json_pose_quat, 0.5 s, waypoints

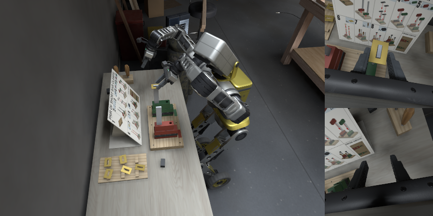R 385 -358 266, 40 -15 -91, -34 -94 0, 49. L 361 -109 286, 68 -14 -72, -19 -98 0, 37. Base. Camera 615 790 1102, -20 -65 -74, -95 30 -1
{"right": {"position": [0.385, -0.358, 0.266], "rotation": [0.039, 0.961, -0.169, 0.213], "gripper": 0.049}, "left": {"position": [0.361, -0.109, 0.286], "rotation": [0.038, 0.923, -0.089, 0.373], "gripper": 0.037}, "base": [0.000, 0.000, 0.000]}

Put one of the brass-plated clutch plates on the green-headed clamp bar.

{"left": {"position": [0.360, -0.108, 0.193], "gripper": 0.000}}
